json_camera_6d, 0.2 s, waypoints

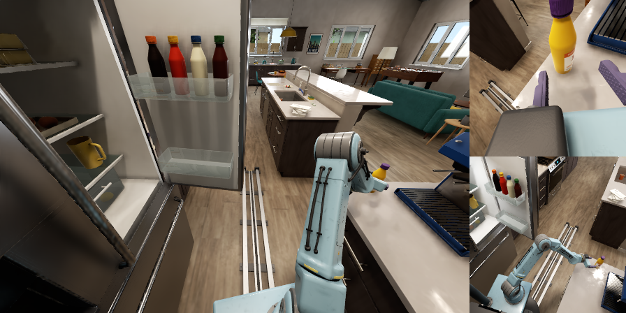R 639 98 761, 74 -2 68, 61 44 -66, 72. Base. Head -10 35. Camera 632, 0 -82 -57
{"arm": {"position": [0.639, 0.098, 0.761], "rotation": [0.289, -0.896, -0.337, 0.611, 0.444, -0.656], "gripper": 0.072}, "base": [0.000, 0.000, 0.000], "head": [-0.173, 0.611]}

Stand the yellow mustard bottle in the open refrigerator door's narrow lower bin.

{"arm": {"position": [0.663, 0.095, 0.786], "rotation": [0.290, -0.896, -0.337, 0.611, 0.444, -0.655], "gripper": 0.072}, "base": [0.000, 0.000, 0.000], "head": [-0.174, 0.611]}
